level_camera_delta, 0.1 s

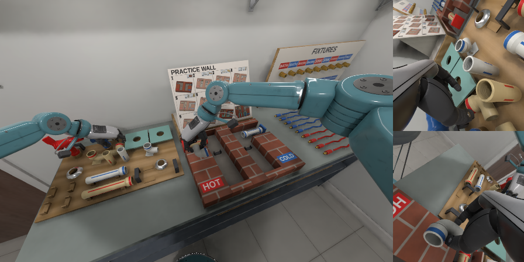R -2 385 315, 13 99 4, -95 14 -28, 12, tips 15 27 124, 15 63 125, 7 45 63. L -360 438 391, -17 94 31, -90 -2 -43, 27, tips 15 -18 124, 15 -76 125, 7 -43 74. Base. Head 0 43. Camera 509, 0 68 73, 100 0 0

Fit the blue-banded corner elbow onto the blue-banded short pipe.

R500500500500500500488t500511497i501490497m500500500 L498510503499506501499t500500500i500500500m500500500 B500500500
